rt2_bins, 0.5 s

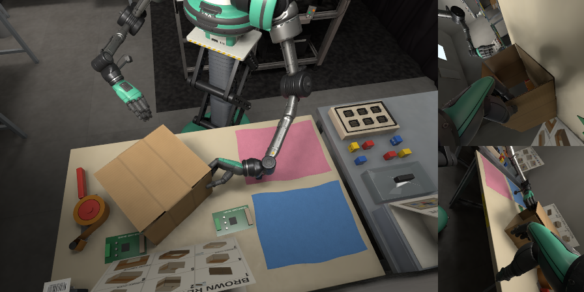R 441 -138 921, 21 14 -97, 2 99 15, 95, tips 15 -8 124, 21 101 125, 4 103 125, -13 103 121, -28 102 104. L 572 261 910, 92 -34 -18, 34 94 1, 0, tips 15 -36 124, 20 -48 125, 5 -49 124, -12 -49 122, -28 -50 109. Base. Camera 835 454 1711, -45 -25 -86, -49 87 0

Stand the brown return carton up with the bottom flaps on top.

0 122 171 132 115 76 116 34 128 133 128 128 123 128 128 123 128 128 123 128 128 125 129 128 128 128 128 128 128 255 128 128 128 128 128 128 128 128 128 128 128 128 128 128 128 128 128 128
